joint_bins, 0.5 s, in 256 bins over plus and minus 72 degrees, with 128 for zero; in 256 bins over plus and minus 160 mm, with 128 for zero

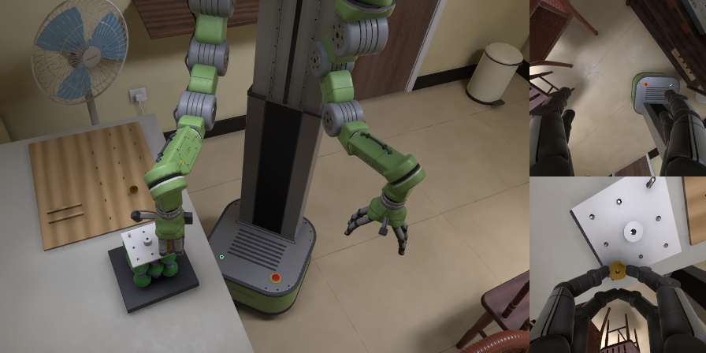R joints -14 19 35 52 130 135 -60, 581 -68 977, -1 0 -100, -91 -41 1, 18, tips 18 -17 145, 18 17 146, -18 5 142, -18 -5 142. L joints 40 -35 72 75 59 -147 109, 334 412 987, 0 0 -100, 0 -100 0, 126, tips 18 74 147, 18 -74 147, -18 -74 147, -18 74 147. Torso joints 820. Base. Camera 1144 317 1993, -65 -19 -74, -37 93 8

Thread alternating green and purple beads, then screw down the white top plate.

128 131 123 130 127 128 151 6 128 128 128 128 128 128 128 128 128 128 128 128 128 128 128 128 128 128 128 255 128 128 128 128 128 128 128 128 128 128 128 128 128 128 128 128
